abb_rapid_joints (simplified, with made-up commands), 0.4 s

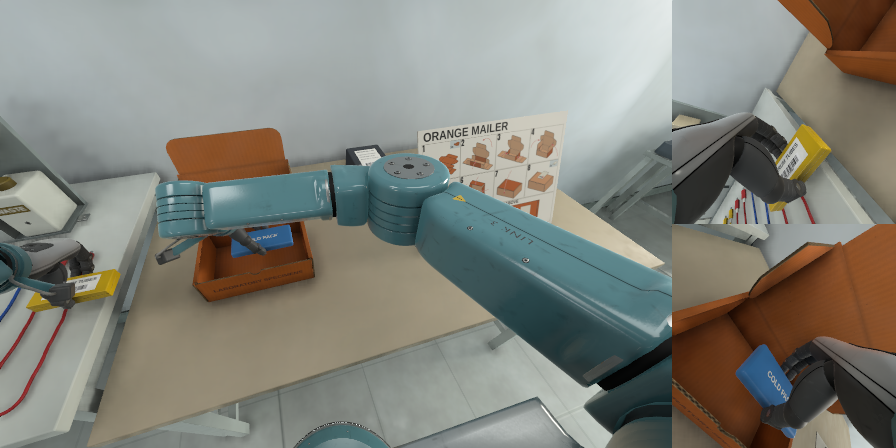R joints 91 -10 -92 72 42 -99 73, 535 59 106, -1 -35 -94, 100 1 -1, 52, tips 15 12 124, 21 78 125, 4 79 125. L joints 78 75 -75 124 43 -76 49, 488 380 122, -1 29 -96, -100 -1 0, 42, tips 15 -15 124, 21 -71 125, 4 -72 125. Torso joints 260. Base. Head -14 47. Camera 165 -19 514, 66 -17 -73, -25 -97 0
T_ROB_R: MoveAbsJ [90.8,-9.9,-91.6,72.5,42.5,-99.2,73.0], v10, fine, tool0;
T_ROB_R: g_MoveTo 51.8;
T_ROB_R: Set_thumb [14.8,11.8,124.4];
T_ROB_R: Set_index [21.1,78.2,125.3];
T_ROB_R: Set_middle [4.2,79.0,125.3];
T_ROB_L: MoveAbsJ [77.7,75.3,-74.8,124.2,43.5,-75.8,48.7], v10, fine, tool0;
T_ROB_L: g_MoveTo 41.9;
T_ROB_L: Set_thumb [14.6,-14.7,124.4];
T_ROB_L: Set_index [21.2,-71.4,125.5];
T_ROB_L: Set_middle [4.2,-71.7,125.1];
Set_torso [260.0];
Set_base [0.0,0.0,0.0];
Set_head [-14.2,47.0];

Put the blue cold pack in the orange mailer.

T_ROB_R: MoveAbsJ [81.1,-16.0,-94.0,56.7,33.8,-88.9,70.5], v300, fine, tool0;
T_ROB_R: g_MoveTo 37.0;
T_ROB_R: Set_thumb [17.0,45.8,116.4];
T_ROB_R: Set_index [20.4,56.2,120.4];
T_ROB_R: Set_middle [4.5,66.1,122.3];
T_ROB_L: MoveAbsJ [77.7,75.4,-74.8,124.3,43.5,-75.8,48.7], v10, fine, tool0;
T_ROB_L: g_MoveTo 27.0;
T_ROB_L: Set_thumb [16.6,-46.6,116.5];
T_ROB_L: Set_index [20.0,-52.5,120.4];
T_ROB_L: Set_middle [4.5,-60.6,121.3];
Set_base [0.0,0.1,0.0];
Set_head [-14.4,46.9];
